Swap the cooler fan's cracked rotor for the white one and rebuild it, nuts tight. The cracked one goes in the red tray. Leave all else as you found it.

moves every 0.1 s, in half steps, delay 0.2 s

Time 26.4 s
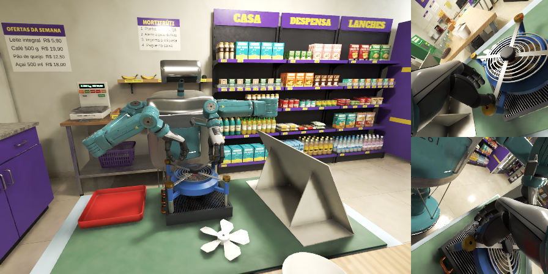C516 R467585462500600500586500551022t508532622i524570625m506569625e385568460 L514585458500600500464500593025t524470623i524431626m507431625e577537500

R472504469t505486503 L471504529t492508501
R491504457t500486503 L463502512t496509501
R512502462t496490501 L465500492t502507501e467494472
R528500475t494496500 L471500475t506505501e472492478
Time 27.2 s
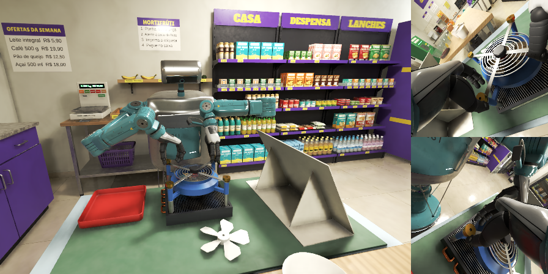C516 R466585456500600501586500551043t515512625i524570625m506569625e387567459 L507585460500600501465499594043t512489625i524431626m507431625e571536495

R489498541t506515500 L541500509t497486498
R471500531t512513500 L535500528
R460502514t517507501 L512500539t491498499
R459500491t515498501 L492502539t493503500
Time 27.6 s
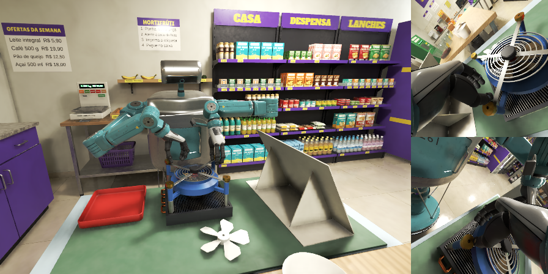C516 R468585462500600500586500551027t502527623i524570625m506569625e385568460 L514585458500600501464499593023t522469623i524431626m507431625e577536500

R472502469t508494501 L474504527t495508501
R490502461t502492501 L463502512t499511502
R512502464t497490502 L460502494t503511503e465492472
R526502473t494491502 L464502476t509508502
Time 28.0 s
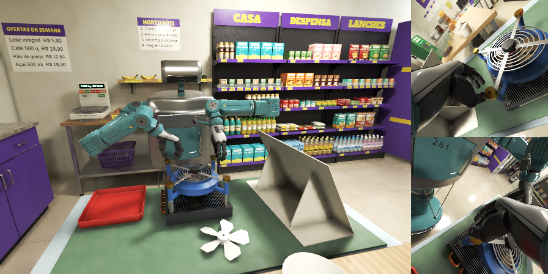C516 R461585460500600501586500551022t525533623i524570625m506569625e381568462 L513585465501600501465500594022t508467621i524431626m507431625e575536498

R537502490t488496501 L486500462t512501501
R539502508t487504500 L509502459t510495500
R529500527t490512499 L529500471t505491500
R514500542t494518498e496500499 L539500490t501490499
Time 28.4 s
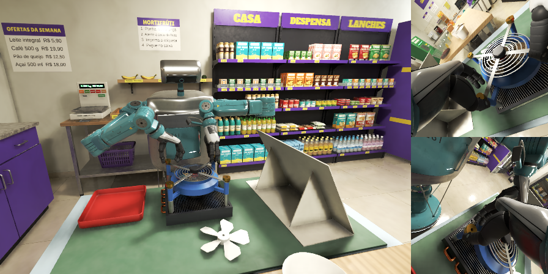C516 R466585456499600501586500550045t521510625i524570625m506569625e387567460 L507585460501600501465499594039t516485624i524431626m507431625e571536495

R491500541t502520498 L539500510t496491499
R471500533t510517499 L531500527
R461500512t514508500 L512502539t491502500
R461502490t511499501 L493502541t491506501
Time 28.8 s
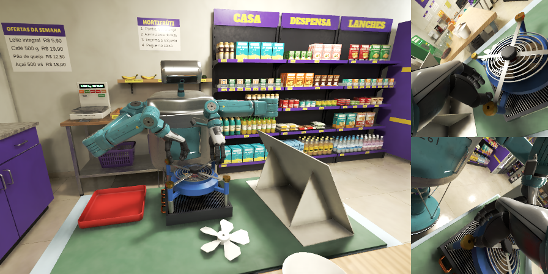C516 R467585462500600500586500551025t504529622i524570625m506569625e385567460 L514585458500600501464500593022t523468622i524431626m507431625e577536500

R474502470t507494502 L473504531t494511502e484492486
R490502461t502489503 L462504514t498513503
R508504461t497485504 L461502492t503511502
R524504466t491481505 L469502473t506506501
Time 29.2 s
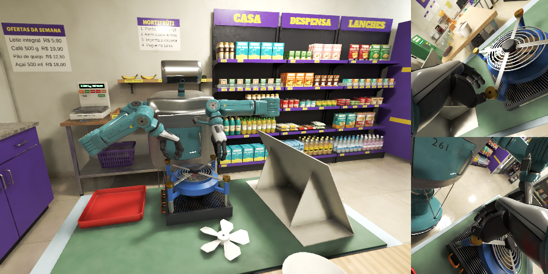C516 R462585461500600501586500551015t524540621i524570625m506569625e381567462 L512585465500600500465500594025t508471622i524431626m507431625e575535499

R533504478t488479505 L490502461t506500501
R536506493t483478504 L509504459t504497500
R525506509t477480504 L527504469t501494500
R510506519t473484502 L538504484t498493499
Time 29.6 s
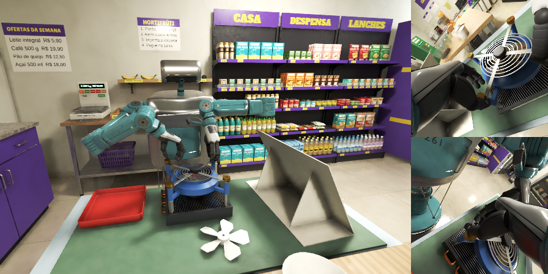C516 R466584459499600502586500550024t538530622i524570625m506569625e387567460 L507585460500600501465500594037t517483625i524431626m507431625e571536495

R490506520t472488501 L540502506t494494499
R476506515t475492500 L534502524t490498500
R478504506t474494498 L518504522500502500500t492504501
Rt477494497 Lt496505501
